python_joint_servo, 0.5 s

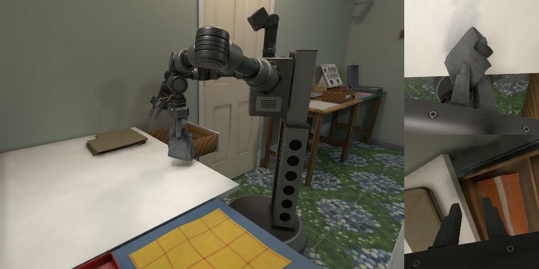R joints 87 13 -92 62 -59 -13 5, 739 -89 863, 45 21 -87, -65 -59 -48, 30. L joints 125 58 -125 124 -75 11 7, 427 394 923, 3 0 -100, 58 -82 2, 7. Torso joints 657. Base. Camera 159 1274 1235, 17 -93 -33, -98 -18 0
right.servo_j([1.525, 0.226, -1.597, 1.076, -1.031, -0.225, 0.089])
right.gripper.move(0.030)
left.servo_j([2.179, 1.005, -2.188, 2.159, -1.309, 0.190, 0.130])
left.gripper.move(0.007)
torso.move(0.657)
base.move(0.000, 0.000, 0.000)

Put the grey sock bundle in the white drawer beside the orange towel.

right.servo_j([1.525, 0.227, -1.597, 1.074, -1.031, -0.223, 0.087])
left.servo_j([2.071, 0.743, -2.098, 2.223, -1.141, 0.064, 0.247])
left.gripper.move(0.005)
